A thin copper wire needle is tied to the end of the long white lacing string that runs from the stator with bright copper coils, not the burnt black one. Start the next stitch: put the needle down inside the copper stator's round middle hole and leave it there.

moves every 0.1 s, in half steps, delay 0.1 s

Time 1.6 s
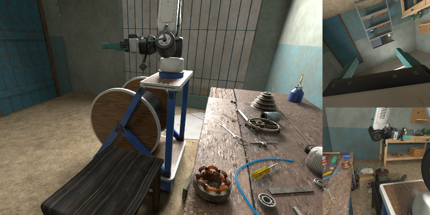C522 R446511436401507513487489402110

hold
R505504496498504499500
R514508490493508496500
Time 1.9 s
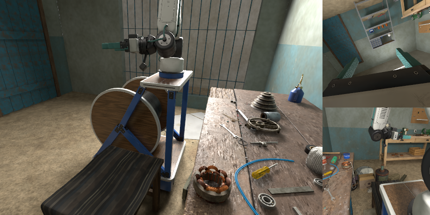C522 R447512436401508514485488402110

R528518480488516493500
R545530469480526489500
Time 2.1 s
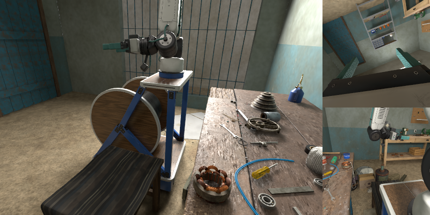C522 R448512434402510517482485403110

R559538459475534484500
R566542454470538481500
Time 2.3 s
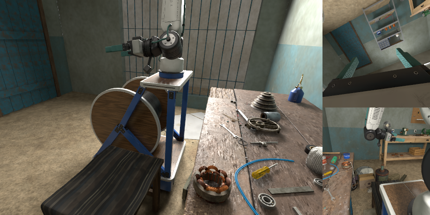C522 R454516430405516527470478407110

R569544451468538482500
R569544451470540481500
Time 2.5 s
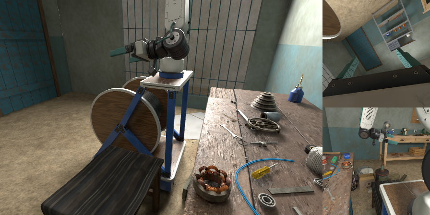C522 R462521425411526538455470416110

R569544451470540481500
R569546449470540481500
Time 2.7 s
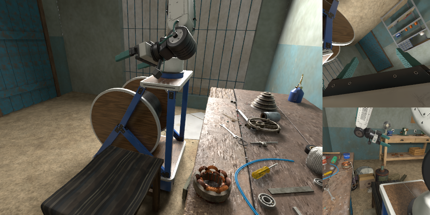C522 R470526420420537547441465427110

R571546449468538482500
R572544446468538482500
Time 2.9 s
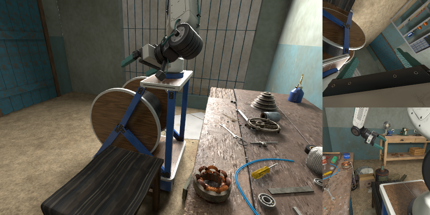C522 R477531414431548553429462441110

R574544446470540481500
R574546444470540481500
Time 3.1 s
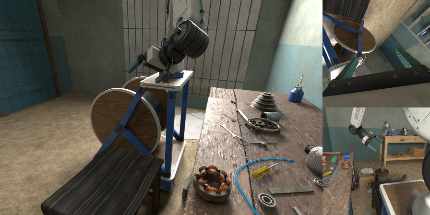C522 R486536408442559556418461457110

R574544444470538481500
R573544442468538482460
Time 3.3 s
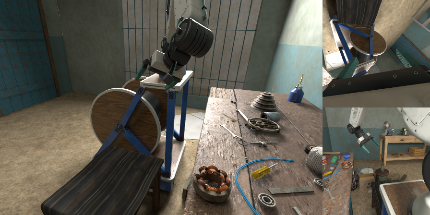C522 R496542400458571557409464479110

R574546440468538482460
R578546437470538481460
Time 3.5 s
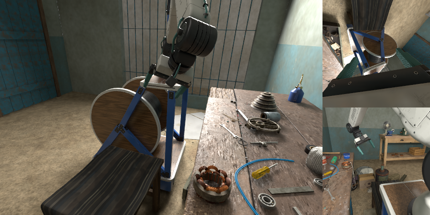C522 R503546395468578554406467492110

R579546434472538483500
R581548432472536483460
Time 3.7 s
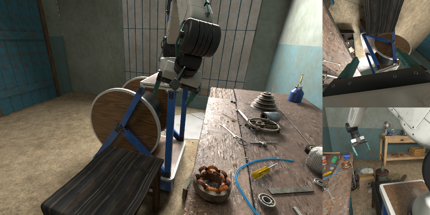C522 R511551388481585549404473509090

R582552429473534485460
R581558427473532485460
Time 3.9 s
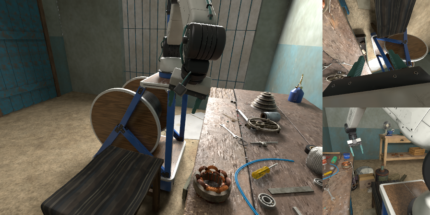C522 R523558378495592540406483528070

R576568429475530486460
R568578431478526488460
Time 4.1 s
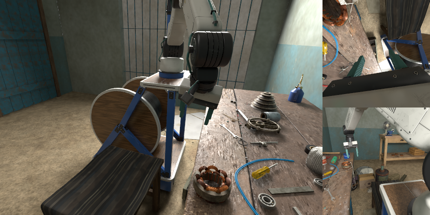C522 R530563372502594533408489537068

R554584441483520490463
R538584456488514495500
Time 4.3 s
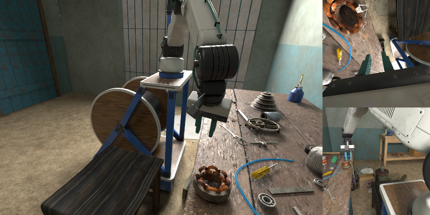C522 R537572365509596526411496546030

R519578472493508498500
R507568481495504497500
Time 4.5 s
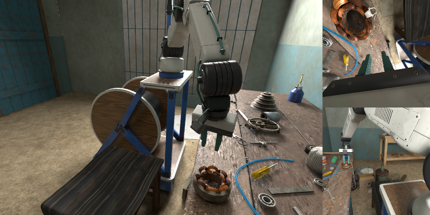C522 R541581361511597523413498550022

R501550489
R499534496
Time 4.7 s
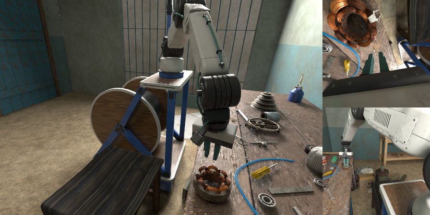C522 R541588359512597521414500551016

R497518497
hold
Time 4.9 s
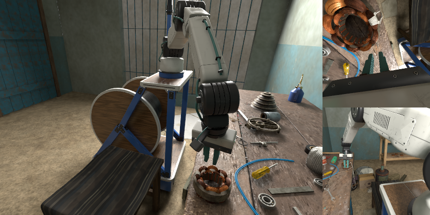C522 R541591359512597521414500551016

hold
hold
hold
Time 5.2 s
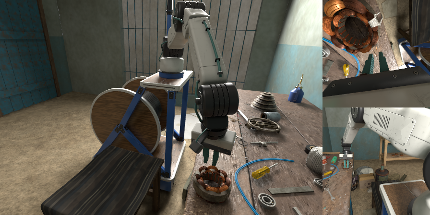C522 R541591358512597521414500551016

R501500502
R499504502
R498508501
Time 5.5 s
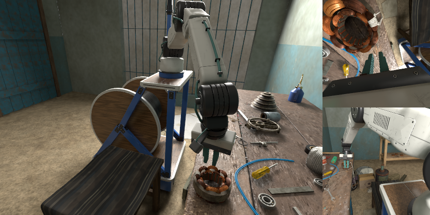C522 R541591359512597521414500551016

R496510501
R496510501
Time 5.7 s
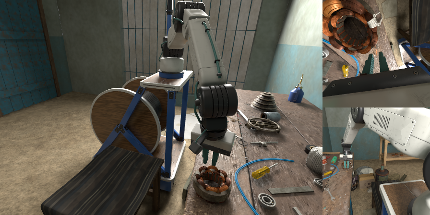C522 R541592359512597521414500551016

R498512501
R500512500
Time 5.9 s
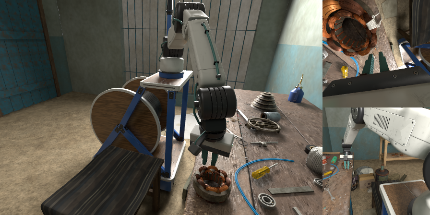C522 R540593359512597521414500551016

R501512502
R501510502
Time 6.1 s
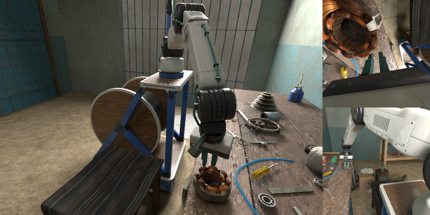C522 R540595359512597521414500551016

R500510500
R500510500
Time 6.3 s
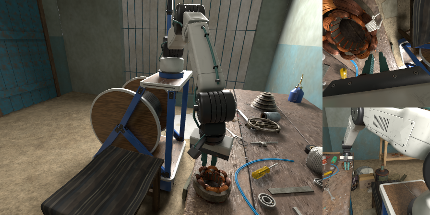C522 R540596359512597521414500551016

R500512500
R500512500
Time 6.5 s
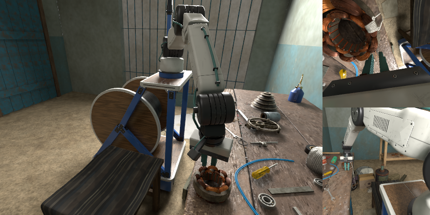C522 R540597359512597521414500551016

R500512500
R500510500
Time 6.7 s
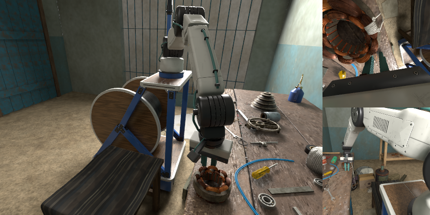C522 R540599359512597521414500551016

R500514500
R500500500
hold
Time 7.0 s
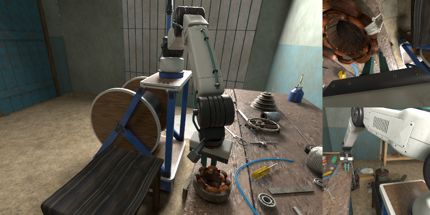C522 R540599359512597521414500551016

hold
hold
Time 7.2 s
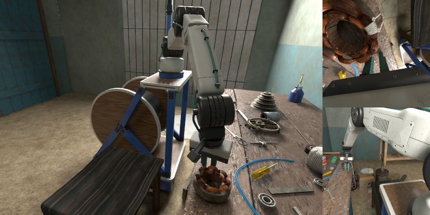C522 R540598359512597521414500551016

hold
hold
R500500500500500500484
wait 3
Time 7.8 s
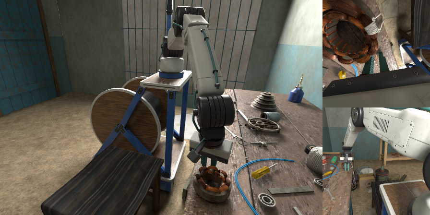C522 R540599359512597521414500551016

hold
hold
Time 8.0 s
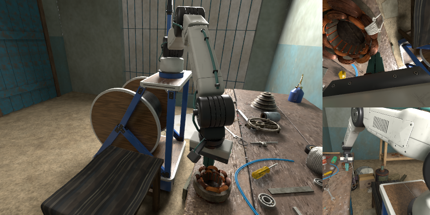C522 R540599359512597521414500551001

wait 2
R498498501
R500492500498500501500
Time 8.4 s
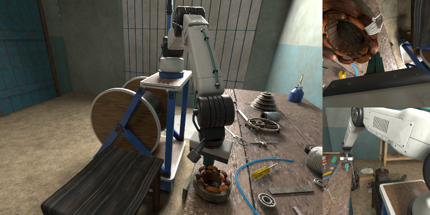C522 R540599359512597521414500551001

R500482500497500503500
R501472502493500504500
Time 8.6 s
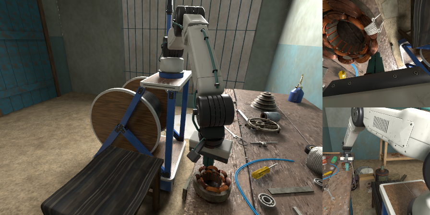C522 R540598359512597520414500551001

R500460500486500508500
R499450498480500512500
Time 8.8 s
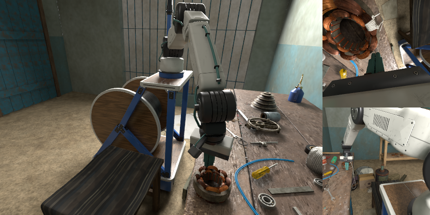C522 R540595359511598518414500551001

R500446492473500516500
R497446482466500520500
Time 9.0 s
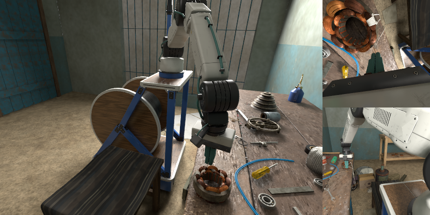C522 R540590359506599511414500551001

R494450471463500523500
R494458462461500525500
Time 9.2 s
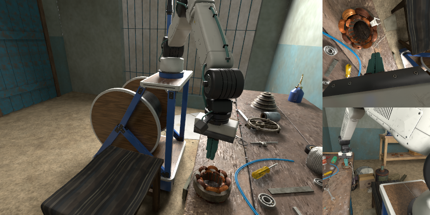C522 R540583356497600494414500551001

R493472454459500526500
R490482451461500523500
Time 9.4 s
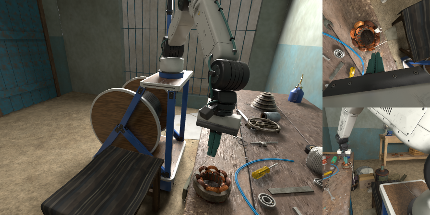C522 R539579353490598484414500551001

R490492451464500520500
R491500455468500519500
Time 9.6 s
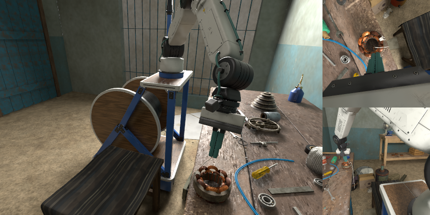C522 R538577347481593469414500551001

R494502462477500515500
R496500470484500509500
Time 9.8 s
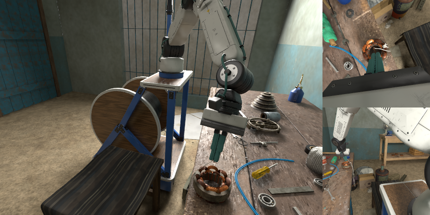C522 R537577342475587458414500551001

R497500482489500505500
R498502492495500504500
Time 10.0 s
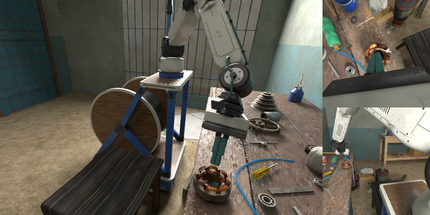C522 R537577338472583452414500551001

R497500497
R499500498498500501500
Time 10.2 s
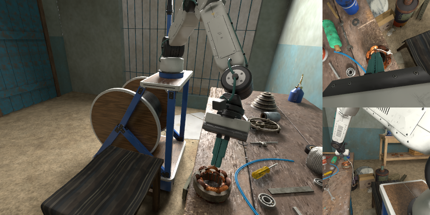C522 R537577338471582451414500551001

hold
hold
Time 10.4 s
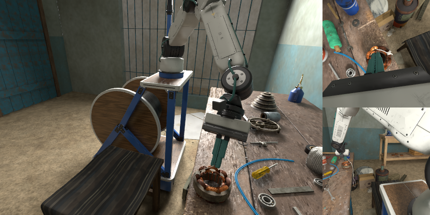C522 R537577337471582451414500551001

hold
hold
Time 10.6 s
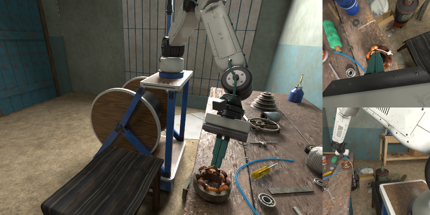C522 R537577337471582450414500551001

R498502501
R498506501
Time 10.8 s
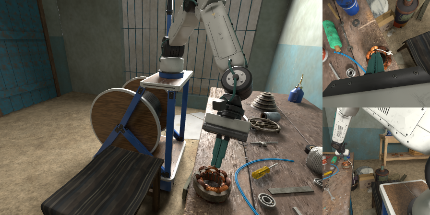C522 R537577337471582450414500551001

R498516501
R498524499
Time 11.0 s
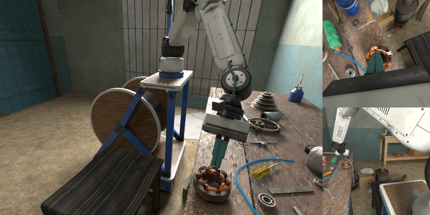C522 R536578338471582450414500551001

R498534499
R498540501
